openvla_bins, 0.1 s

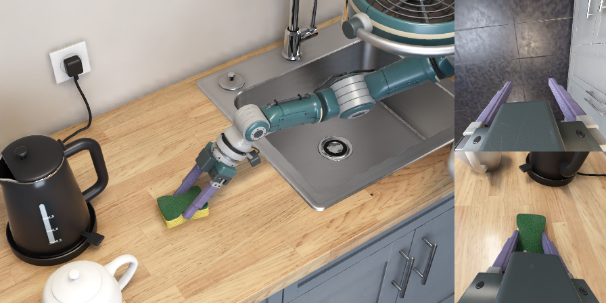R -89 107 1476, -60 71 37, -38 -65 66, 47. L 413 460 1155, 2 70 71, -54 -59 60, 80. Camera 2061, -2 -70 -71

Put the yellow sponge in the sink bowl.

133 119 125 128 128 128 147 128 128 128 128 128 128 255
